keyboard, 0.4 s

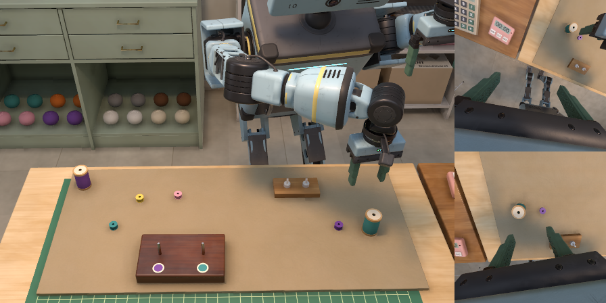R 319 823 833, -1 100 1, -98 -1 -19, 60. L 474 636 1005, 0 100 0, -98 0 -19, 110. Base. Camera 996, 0 67 75, 100 0 0

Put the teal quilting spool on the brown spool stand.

R> d20 f61 s19
